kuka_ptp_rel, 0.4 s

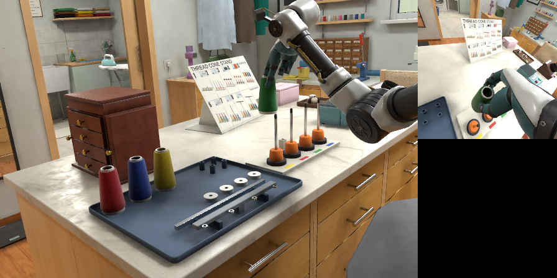R joints 51 38 89 14 -101 55, 561 -519 246, 30 17 -94, 48 -88 0, 38, tips 15 19 124, 23 72 125, 6 73 125, -10 43 56, -22 42 51. Torso joints 339. Base. Camera 65 473 416, 56 -77 -29, -82 -57 -7

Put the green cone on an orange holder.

PTP_REL {A1 0.91, A2 13.68, A3 -3.42, A4 13.24, A5 2.08, A6 -2.28}
GRIP(23.7)
